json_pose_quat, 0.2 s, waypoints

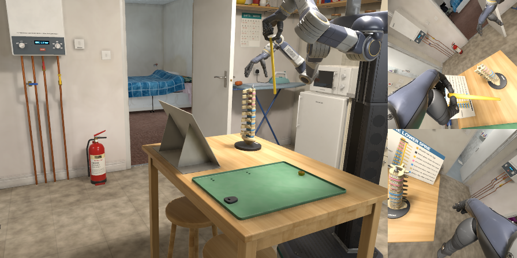R 352 -422 1122, 0 0 -100, 100 0 0, 96, tips 15 -12 123, 21 106 124, 4 106 125, -13 107 122, -28 104 102. L 401 -4 1309, 15 9 -98, -60 80 -2, 2, tips 18 -34 106, 18 -56 109, 7 -45 63, -10 -43 56, -22 -42 51. Base. Camera 822 1497 1275, -5 -97 -25, -100 5 1
{"right": {"position": [0.352, -0.422, 1.122], "rotation": [0.001, -0.707, -0.707, 0.001], "gripper": 0.096, "thumb": [0.015, -0.012, 0.123], "index": [0.021, 0.106, 0.124], "middle": [0.004, 0.106, 0.125], "ring": [-0.013, 0.107, 0.122], "little": [-0.028, 0.104, 0.102]}, "left": {"position": [0.401, -0.004, 1.309], "rotation": [0.087, -0.316, 0.945, 0.018], "gripper": 0.002, "thumb": [0.018, -0.034, 0.106], "index": [0.018, -0.056, 0.109], "middle": [0.007, -0.045, 0.063], "ring": [-0.010, -0.043, 0.056], "little": [-0.022, -0.042, 0.051]}, "base": [0.000, 0.000, 0.000]}

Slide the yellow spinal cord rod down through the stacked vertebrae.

{"right": {"rotation": [0.001, -0.707, -0.707, 0.000]}, "left": {"position": [0.412, -0.044, 1.332], "rotation": [0.119, -0.287, 0.950, 0.018], "gripper": 0.000, "thumb": [0.018, -0.040, 0.103], "index": [0.020, -0.047, 0.103], "ring": [-0.010, -0.042, 0.056], "little": [-0.021, -0.042, 0.051]}}
